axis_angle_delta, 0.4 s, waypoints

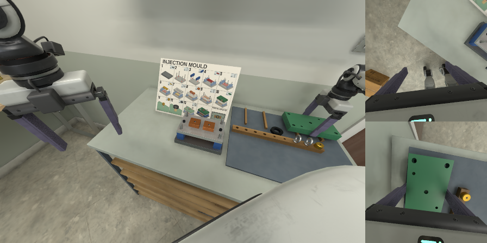R 287 -790 42, 0 0 -100, -75 66 0, 120. L 436 113 223, 0 0 -100, 0 -100 0, 128. Base. Camera 146 -35 488, 65 -28 -70, -39 -92 0

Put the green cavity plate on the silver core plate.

right position: 2.1 6.5 7.2; rotation: 0.01 0.00 1.00 22.0; gripper: 11.0
left position: -0.1 0.2 0.0; rotation: -0.93 -0.36 0.00 0.2
base: 0.0 0.0 0.0
